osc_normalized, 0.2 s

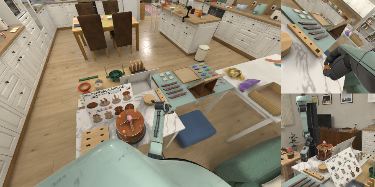R 553 322 86, 1 0 -100, 100 -4 1, 13, tips 20 40 149, 31 70 150, 7 73 150, -14 49 71. Base. Head 54 50. Camera 75 62 939, 38 52 -77, 81 -59 0

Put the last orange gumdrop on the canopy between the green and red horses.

[-0.288, 0.006, 0.139, 0.004, 0.005, 0.086, 1.00, 0.000, 0.006, -0.006, 0.000, 0.000, 0.000, 0.000, 0.000, 0.000, 0.000, 0.004, -0.012, 0.000, 0.000, 0.000, 0.000, 0.000]
